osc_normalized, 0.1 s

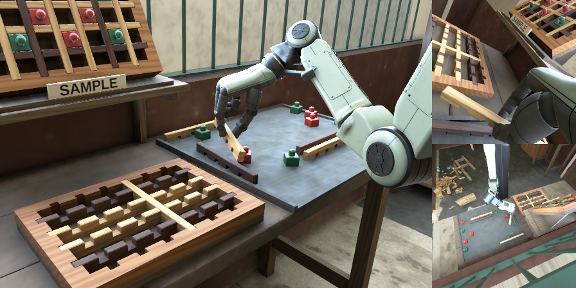R 482 276 95, 1 20 -98, -1 98 20, 2, tips 20 40 148, 22 69 150, 8 53 78, -13 51 69. Base. Camera -332 433 393, 92 -14 -37, -15 -99 3

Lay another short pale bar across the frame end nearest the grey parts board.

[-0.133, 0.067, -0.002, 0.021, 0.000, 0.101, 1.00, 0.000, 0.000, 0.000, 0.000, 0.000, 0.000, 0.000, 0.000, 0.000, 0.000, 0.000, 0.000, 0.000, 0.000, 0.000]
